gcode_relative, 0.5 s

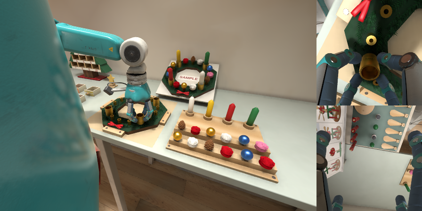R 520 -255 407, 0 0 -100, 0 100 0, 126, tips 0 -73 123, 72 0 123, 0 72 123, -72 0 123. L 285 436 39, -1 1 -100, -43 90 1, 34, tips 0 24 123, 24 0 123, 0 -23 123, -24 0 123. Base. Head 57 31. Camera 125 75 314, 47 72 -51, 83 -55 0

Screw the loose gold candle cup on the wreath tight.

T2 G91 G1 X0.7 Y0.4 Z-0.2 A0.0 B0.1 C-3.1 S23.1
T2 M100 (thumb) 0.0 -4.1 0.0
T2 M100 (index) -3.8 0.0 0.1
T2 M100 (middle) 0.0 6.1 -1.0
T2 M100 (ring) 3.6 0.0 0.0
